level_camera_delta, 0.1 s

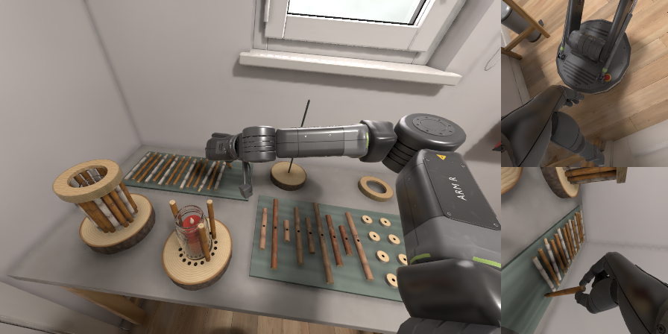R -61 349 449, 6 68 73, -100 0 8, 2, tips 15 33 124, 16 58 126, 7 44 72, -9 40 64, -21 39 58. L -298 631 -65, -48 88 -4, -88 -48 2, 96, tips 15 12 123, 21 -106 124, 4 -106 125, -13 -107 122, -28 -104 102. Base. Head -24 32. Camera 1271, 4 65 76, 100 -7 0

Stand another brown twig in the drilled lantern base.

R498491499495500501498t501512496i502490496m500500497r500500497l500500498 L500500500 B500500500
